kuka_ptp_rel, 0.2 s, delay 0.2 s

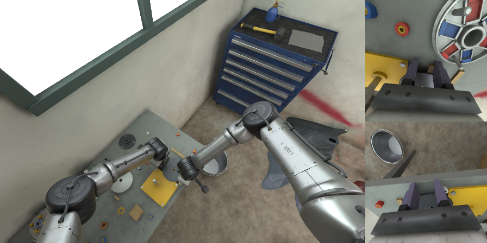R joints 67 25 -125 101 -125 55 -119, 361 -115 21, 0 0 -100, -55 83 0, 35. L joints 63 2 -111 62 73 -60 -76, 494 -26 21, 0 0 -100, 56 -83 0, 36. Torso joints 491. Base. Head -24 59. Camera 222 -28 825, 47 -21 -85, -41 -91 0

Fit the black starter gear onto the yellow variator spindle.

R: PTP_REL {A1 0.07, A2 -0.25, A3 0.11, A4 -0.52, A5 0.46, A6 -0.12, A7 -0.42}
L: PTP_REL {A1 0.66, A2 -0.37, A3 -1.36, A4 0.24, A5 0.92, A6 0.72, A7 0.66}
